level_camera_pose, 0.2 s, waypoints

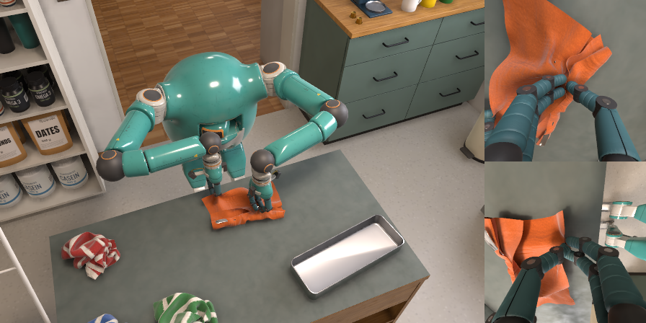R -99 1202 897, 3 100 -8, -33 9 94, 0, tips 0 1 144, 12 9 145, -12 3 147. L 52 1201 838, 0 100 -1, 63 0 -77, 0, tips 0 10 146, 12 -6 147, -12 -8 147. Base. Camera 2101, -1 76 66, 100 1 0
R475801474503600492467509594000t500500500i500500500m500500500 L513800459500600499563500423000t500500500i500500500m500500500 B500500500

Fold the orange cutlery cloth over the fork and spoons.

R475801474503600492467509594001t500513492i500494497m500485493 L513801460500600500563500422000t500487494i500509496m500509496
